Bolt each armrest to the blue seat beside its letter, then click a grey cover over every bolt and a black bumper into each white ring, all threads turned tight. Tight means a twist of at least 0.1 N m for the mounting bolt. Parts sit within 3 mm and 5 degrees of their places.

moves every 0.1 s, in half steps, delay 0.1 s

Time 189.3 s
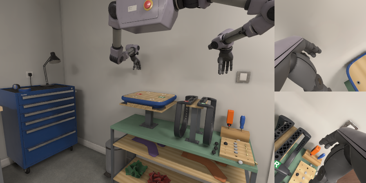C509 R632505489500600500553500585096t515488623i526605624m505606625r484606622l460602603e621445386 L499505645500600500447500415096t515512623i526395624m505394625r484394622l460398603e459482553

hold
R503502499
R514506497497500497500e492514499
R533516491494502493500e478538500
R551530490493504491500
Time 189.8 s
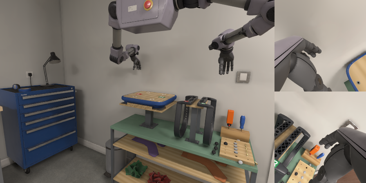C509 R635507488502600498553501585096t515488623i526605624m505606625r484606622l460602603e619448386 L499505645500600500447500415096t515512623i526395624m505394625r484394622l460398603e459482553

R561542485488502491500
R556554487485500494500
R548564493484496498500
R528572506485490505500
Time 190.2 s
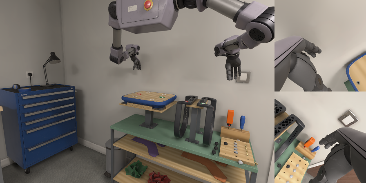C509 R647518486506599489553507585096t515488623i526605624m505606625r484606622l460602603e608467392 L498505645500600500447500415096t515512623i526395624m505394625r484394622l460398603e459482553

R510572519487486510500
R491570533491482513500
R479562543495478513500
R476546544498478512500
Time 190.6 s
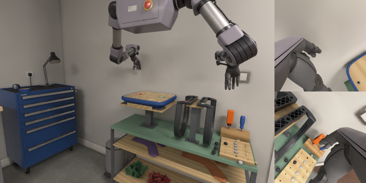C509 R646533492499598482541517590096t515488623i526605624m505606625r484606622l460602603e597484407 L498505645500600501447500415096t515512623i526395624m505394625r484394622l460398603e459482553

R479530537499484508500
R488516521500492504500
R495506507
R500500500
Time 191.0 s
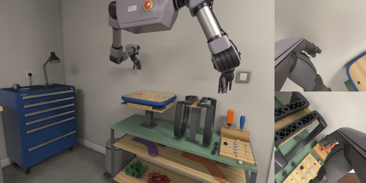C509 R642537497496598481533519593096t515488623i526605624m505606625r484606622l460602603e594489415 L498505645500600500447500415096t515512623i526395624m505394625r484394622l460398603e459482553

hold
hold
B499499501
B497497507
B493492518
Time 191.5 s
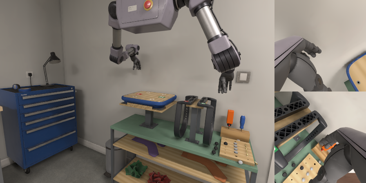C509 R642537497496598482532519593096t515488623i526605624m505606625r484606622l460602603e594489415 L497505645500600500448500415096t515512623i526395624m505394625r484394622l460398603e458482552

B488487530
B483481541
B479476550
B475472558
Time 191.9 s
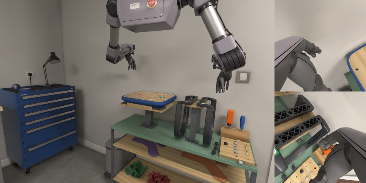C509 R641537502498598481522519596096t515488623i526605624m505606625r484606622l460602603e602489415 L480505632500600500458500409096t515512623i526395624m505394625r484394622l460398603e452482536

B472469565
B470465573
B469463577
B468461582
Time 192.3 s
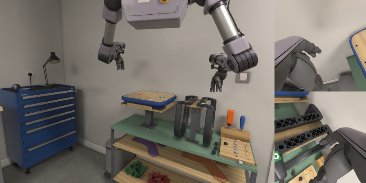C509 R637537510502598481502519598096t515488623i526605624m505606625r484606622l460602603e616489417 L453505605500600501477501403096t515512623i526395624m505394625r484394622l460398603e444482504

B467461582
B468462580
B468462579
B470465574
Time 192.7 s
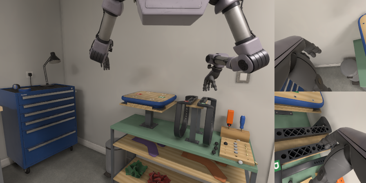C509 R629537518507598482478519596096t515488623i526605624m505606625r484606622l460602603e632489424 L428505567500600501501501400096t515512623i526395624m505394625r484394622l460398603e444482467

B472467570
B475470562
B478474554
B481479546
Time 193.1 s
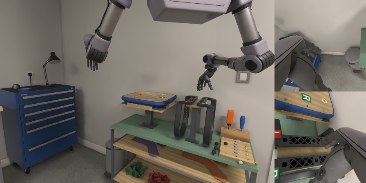C509 R623537524510598484461519590096t515488623i526605624m505606625r484606622l460602603e643489431 L416505534500600501520501402096t515512623i526395624m505394625r484394622l460398603e450482439

B486485534
B490490523
B495494512
hold
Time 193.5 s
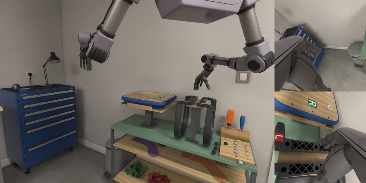C509 R620537526511598484454519587096t515488623i526605624m505606625r484606622l460602603e647489435 L413505519500600500527501404096t515512623i526395624m505394625r484394622l460398603e454482428

hold
hold
hold
hold
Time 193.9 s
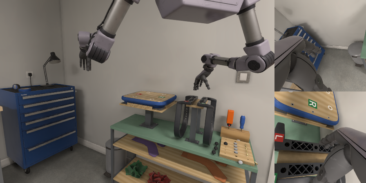C509 R620537526511598485454519587096t515488623i526605624m505606625r484606622l460602603e647489435 L413505520500600500527500404096t515512623i526395624m505394625r484394622l460398603e454482428

R496502505501494503500t500502501i500498501m500498500r500498500l500499501
R491502513503486503500t500505501i499495501m500494500r500495500l501496502
R482502523504478506500t500508501i499492501m500491500r501492500l501494503
R476504529505470508500t500510501i499491500m500490500r501490500l502493503
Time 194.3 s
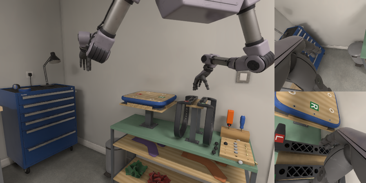C509 R618537529510599487446516583092t515493624i525600626m505601625r484601622l461598605e646489437 L413505520500600500527500404096t515512623i526395624m505394625r484394622l460398603e454482428

R474506533507466509500t500511500i499490500m500490500r501489500l501494503
R474506535509466510500t500511500i499490500m500489500r501489500l501494502
R471510536509466510500t500511500i499490500m500489500r501489500l501493502
R472516534509466510500t500506500i499490500m500489500r501490500l502492502
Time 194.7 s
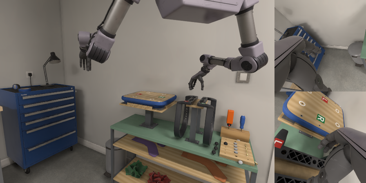C509 R612539536505600495426507567066t515507624i524587626m505587625r486587622l463590608e644490445 L413505520500600500527500404096t515512623i526395624m505394625r484394622l460398603e455482428

R476530529509466510500t500505500i500496500m500495500r500495500l502492501
R482542523507472509500t500504500i500496500m500496500r500496500l501494500
R491550513504484506500l501496500
R496546505502496501500t500503500
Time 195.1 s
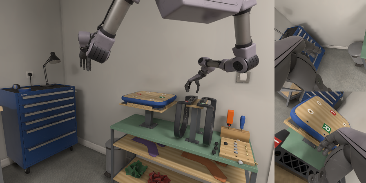C509 R608547541500600500414500552054t515512625i524581626m505581625r486581622l465581609e639491451 L413505520500600500527500404096t515512623i526395624m505394625r484394622l460398603e455482428

R500530500500502500500t500514498i499492499m500495499
R500510500t500501500i500499500m500499500
R502500501i500501500m500501500
hold
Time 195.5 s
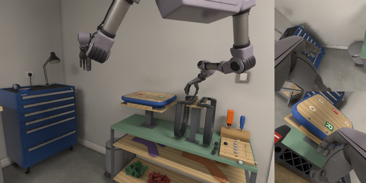C509 R608551541500600500415500552047t515517624i523578625m505579625r486580622l465581609e637491451 L413505520500600500527500404096t515512623i526395624m505394625r484394622l460398603e455482428

Ri500502500
hold
R501502498
R506510496
R511522494
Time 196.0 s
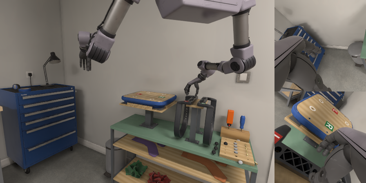C509 R608551541500600500415500553051t515514625i523580625m505580625r486580622l465581610e637491451 L413505520500600500527500404096t515512623i526395624m505394625r484394622l460398603e454482428

R511536494
R508546495
R503540497501498498500
R501528498
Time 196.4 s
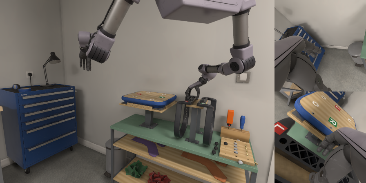C509 R610560540500600500415500552051t515514625i523580625m505580625r486580622l465581610e636492451 L413505520500600500527500404096t515512623i526395624m505394625r484394622l460398603e454482428

R500518500
R499514502
R499508502
hold
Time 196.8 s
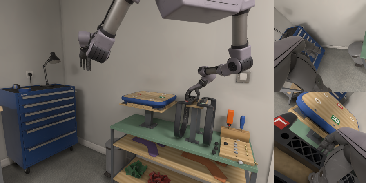C509 R610562540501600500415500552052t516513624i523580625m505580625r486580622l465581610e634492452 L413505520500600500527500404096t515512623i526395624m505394625r484394622l460398603e454482428

Rt498501500
R501506498
Rt498501500
R501500498
R499492497t498502500i500498500m500498500r500498500l500499500
Rt499505500i500495500m500495500r500495500l501496500
Rt500508500i499492500m500492500r501492500l502492500
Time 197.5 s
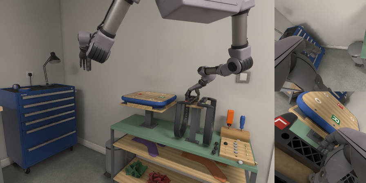C509 R610561540501600500414501552050t515514624i523579625m505579625r486579622l465580609e634492452 L413505520500600500527500404096t515512623i526395624m505394625r484394622l460398603e454482428

Rt500510500i499490500m500490500r501490500l502490500
Rt500511500i499489500m500489500r501489500l502490500
Rt500504500l501493500
R502500501t502518495i499492497m500497498r500497499l501497500
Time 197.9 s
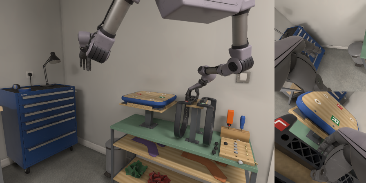C509 R609561540500600500414500552034t514520625i522569626m505569626r487569622l467568610e635492452 L413505520500600500527500404096t515512623i526395624m505394625r484394622l460398603e454482428

Rt504538486i499485494m500494496r500495498
Rt506550476i498478491m500491495r500493498
Rt506547478m500489496r501493498
Rt506547477i498473490m500485495l501497500
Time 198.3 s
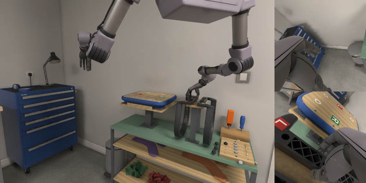C509 R610561540500600500414500552032t515524624i523570625m505570625r487570622l468567610e635492452 L413505520500600500527500404096t515512623i526395624m505394625r484394622l460398603e454482428

Rr501491497
hold
R500496500r501492498l500499500
R500484500
R499464502
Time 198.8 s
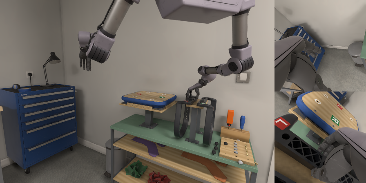C509 R610561540501600500414500552032t515524624i523570625m505570625r487570622l468565610e635492451 L413505520500600500527500404096t515512623i526395624m505394625r484394622l460398603e454482428

R498434506502498501500
R493412508i498472490m500484494r501491497l500498499
R486398509501498503500
R480394514
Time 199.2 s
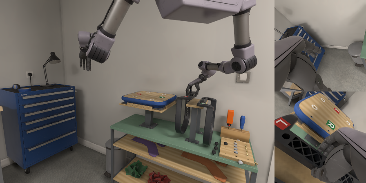C509 R609547540501600501414501551032t515524624i523571625m505571626r487570622l468565609e640490451 L413505520500600500527500404096t515512623i526395624m505394625r484394622l460398603e454482428

R476390517
R477394515
R483394511
R490392509
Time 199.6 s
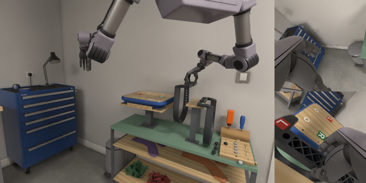C509 R604525543501600501414500551032t515524624i523571626m505571626r487570622l468565609e643487455 L413505520500600500527500404096t515512623i526395624m505394625r484394622l460398603e454482428

R496392505
R499392504
R501392503
R499390502
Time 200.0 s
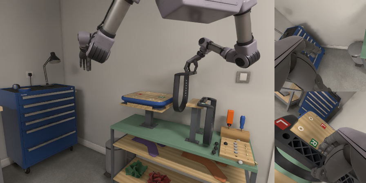C509 R603503544501600501414500551032t515524624i523571626m505571626r487570622l468565609e651480462 L413505520500600500527500404096t515512623i526395624m505394625r484394622l460398603e454482428

R499394502
R499396502
R501410503
R499432502
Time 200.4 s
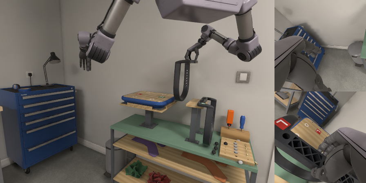C509 R603481544501600501414500550032t515524624i523571626m505571626r487570622l468565609e657471470 L413505520500600500527500404096t515512623i526395624m505394625r484394622l460398603e454482428

R500460500
hold
hold
hold
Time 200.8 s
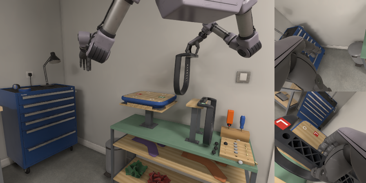C509 R604475543501600500414500551032t515524624i523571626m505571626r487570622l468565609e658469472 L413505520500600500527500404096t515512623i526395624m505394625r484394622l460398603e454482428

hold
R499496502t505545478
hold
R499496504
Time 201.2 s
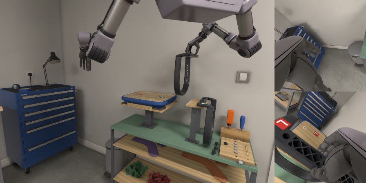C509 R604475544500600500414500551032t515524624i523571626m505571626r487570622l468565609e658469472 L413505520500600500527500404096t515512623i526395624m505394625r484394622l460398603e454482428

hold
R499496504
hold
hold
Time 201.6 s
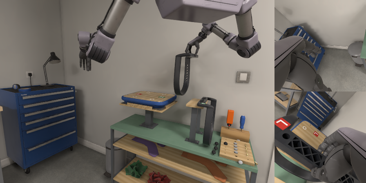C509 R603475544500600500414500551032t515524624i523571626m505571626r487570622l468565609e657469473 L413505520500600500527500404096t515512623i526395624m505394625r484394622l460398603e454482428

hold
B502501500
R500496500503500503500 B505505500
B511510500
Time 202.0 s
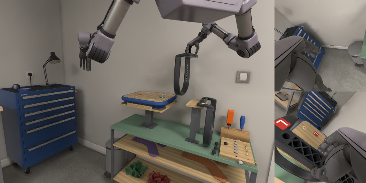C509 R603475545500600501414500551032t515524624i523571626m505571626r487570622l468565609e657469473 L412505520500600500527500404096t515512623i526395624m505394625r484394622l460398603e454482429

B517516500
R497494503 B523522500
B528527500
B533531500
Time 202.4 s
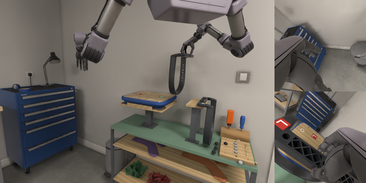C509 R592475551500600501414499551032t515524624i523571626m505571626r487570622l468565609e647469479 L401505527500600500527500404096t515512623i526395624m505394625r484394622l460398603e443482435

B537534500
R499496502 B542539501
B545543501
B548545500
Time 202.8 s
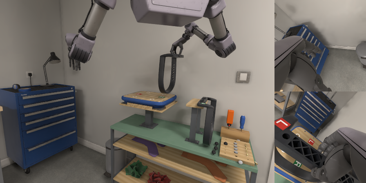C509 R571475563500600501414499550032t515524624i523571626m505571626r487570622l468565609e627469491 L381505538500600500527500404096t515512623i526395624m505394625r484394622l460398603e423482447

B551547500
B552548500
B554551501
B554552501
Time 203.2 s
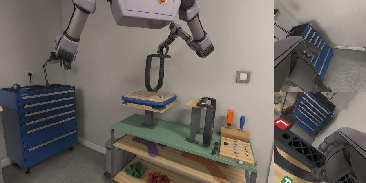C509 R546475579500600501414499550032t515524624i523571626m505571626r487570622l468565609e601469507 L355505554500600500527500404096t515512623i526395624m505394625r484394622l460398603e397482462

B553550501
B552549500
B551547500
B550546500
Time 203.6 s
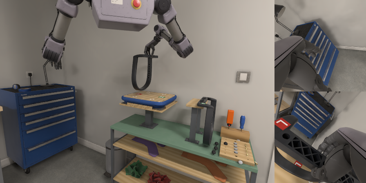C509 R519475594500600501414499550032t515524624i523571626m505571626r487570622l468565609e574469523 L329505569500600500528500404096t515512623i526395624m505394625r484394622l460398603e371482478

B546543500
B542540500
Rt504545478i498471489m500483493 B539537501
B535532501
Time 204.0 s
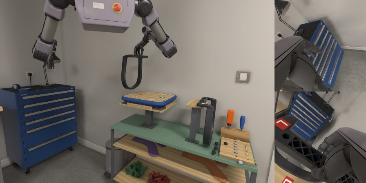C509 R497475607500600501414499550032t515524624i523571626m505571626r487570622l468565609e553469535 L307505582500600500528500404096t515512623i526395624m505394625r484394622l460398603e349482491

B530528500
B524523500
B518517500
B513512500
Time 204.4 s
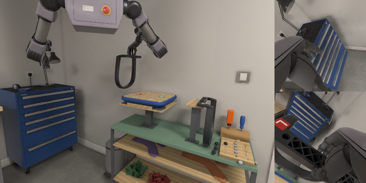C509 R484475615499600501413499550032t514524624i523570626m505570625r487570622l468565609e540469543 L294505590500600500528500404096t515512623i526395624m505394625r484394622l460398603e336482498

B508507500
hold
hold
hold
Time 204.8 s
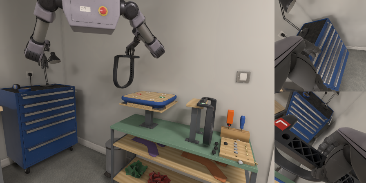C509 R482475616500600501413499550032t514524624i523570626m505570625r487570622l468565609e538469545 L292505591500600500528500404096t515512623i526395624m505394625r484394622l460398603e334482500

hold
hold
R504514501501500503500
R505536504502500505500
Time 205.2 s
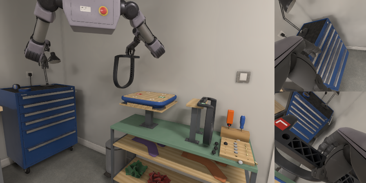C509 R483476616499600501413499550032t514524624i523570626m505570625r487570622l468565609e538469544 L292505591500600500528500404096t515512623i526395624m505394625r484394622l460398603e334482500

R507564505503500508500
R506584507503500510500
R505600504
R503606503
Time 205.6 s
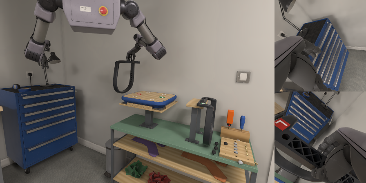C509 R484493617495600502414495550032t514524624i523570626m505570625r487570622l468565609e538474536 L292505591500600500528500404096t515512623i526395624m505394625r484394622l460398603e334482500

R499608502
R499604502
R499606502
R500608500
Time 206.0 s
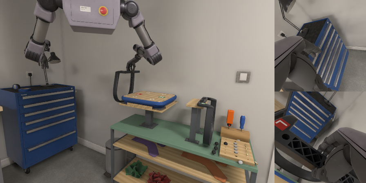C509 R484517618495600502414495550032t514524624i523570626m505570625r487570622l468565609e528484530 L292505591500600500528500404096t515512623i526395624m505394625r484394622l460398603e334482500

R497604501
R499604502
R499602502
R500598500
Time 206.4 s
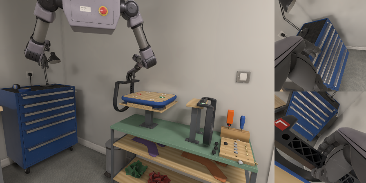C509 R484541617495600502414495550032t514524624i523570626m505570625r487570622l468565609e518490527 L292505591500600500528500404096t515512623i526395624m505394625r484394622l460398603e334482500

R499572502
R499550504
R499522502
R500504500
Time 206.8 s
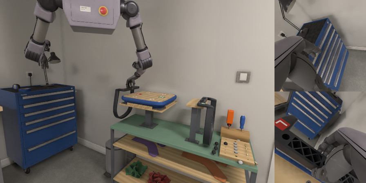C509 R483553618495600502414495550032t514524624i523570626m505570625r487570622l468565609e513491528 L292505591500600500528500404096t515512623i526395624m505394625r484394622l460398603e334482500

hold
R501494503501500503500
hold
hold
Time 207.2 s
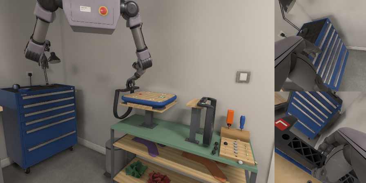C509 R483553618495600502414494550032t514524624i523570626m505570625r487570622l468565609e513491528 L292505591500600500528500404096t515512623i526395624m505394625r484394622l460398603e334482500

hold
hold
R502496501
hold
Rt506545479r500491497l500499500
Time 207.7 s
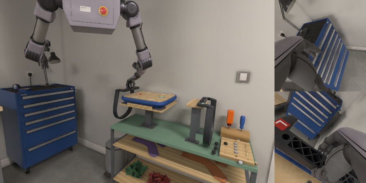C509 R484553617495600502414494550032t514524624i523570626m505570625r487570622l468565609e513491528 L292505591500600500528500404096t515512623i526395624m505394625r484394622l460398603e334482500

R500494500
hold
hold
R514506492
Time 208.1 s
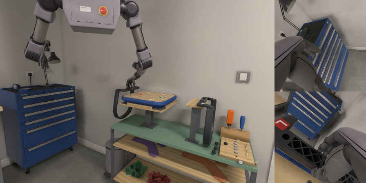C509 R484553617495600502414494550032t514524624i523570626m505570625r487570622l468565609e514491528 L292505591500600500528500404096t515512623i526395624m505394625r484394622l460398603e334482500

R527516485
R534524479
R528524483
R517522489502500501500
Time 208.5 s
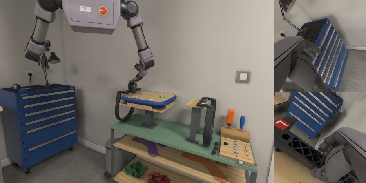C509 R490558614495600502414494550032t515524624i523570626m505570625r487570622l468565609e518490525 L292505591500600500528500404096t515512623i526395624m505394625r484394622l460398603e334482500

R508518495
R502508501
R499500502
hold
